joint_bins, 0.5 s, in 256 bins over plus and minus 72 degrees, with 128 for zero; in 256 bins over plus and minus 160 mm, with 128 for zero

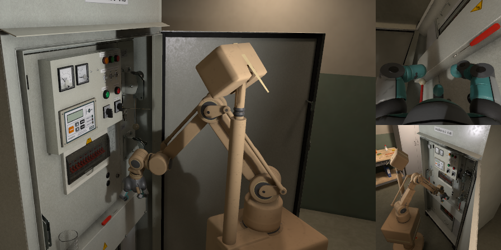R joints -46 39 141 -13 75 -7, 477 397 109, 34 4 -94, 54 81 23, 49, tips 0 -35 111, 30 18 111, -30 18 111. Torso joints 126. Camera -918 850 920, 84 -44 -31, -46 -89 3

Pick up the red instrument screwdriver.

112 150 132 119 121 164 84 128 128 128 128 128 128 129 129 128 128
